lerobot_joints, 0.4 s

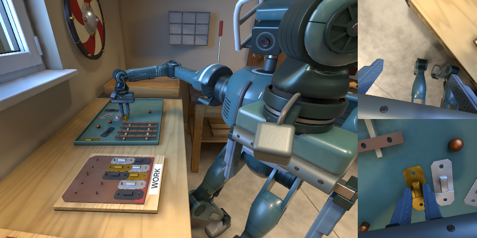R joints 74 95 -75 93 -88 89 -60, 343 -564 31, -1 1 -100, 85 -52 -1, 19. L joints 143 47 -119 99 -55 97 -135, 415 243 250, 0 0 -100, 0 -100 0, 110. Torso joints 241. Base. Camera 613 307 455, -52 -72 -46, -82 58 2
{"right_j1.pos": 74.0, "right_j2.pos": 94.8, "right_j3.pos": -74.9, "right_j4.pos": 93.5, "right_j5.pos": -88.2, "right_j6.pos": 89.4, "right_j7.pos": -59.5, "right_grip.pos": 17, "left_j1.pos": 142.7, "left_j2.pos": 46.6, "left_j3.pos": -119.1, "left_j4.pos": 98.9, "left_j5.pos": -54.8, "left_j6.pos": 97.0, "left_j7.pos": -134.7, "left_grip.pos": 100, "t1.pos": 241.3, "forward.pos": 0.0, "left.pos": 0.0, "turn_left.pos": 0.0}

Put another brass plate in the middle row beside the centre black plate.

{"right_j1.pos": 73.3, "right_j2.pos": 94.8, "right_j3.pos": -75.6, "right_j4.pos": 93.4, "right_j5.pos": -88.3, "right_j6.pos": 88.0, "right_j7.pos": -59.7, "right_grip.pos": 17, "left_j1.pos": 142.7, "left_j2.pos": 46.6, "left_j3.pos": -119.1, "left_j4.pos": 98.9, "left_j5.pos": -54.8, "left_j6.pos": 97.0, "left_j7.pos": -134.7, "left_grip.pos": 100, "t1.pos": 241.3, "forward.pos": -0.1, "left.pos": -0.1, "turn_left.pos": 0.0}
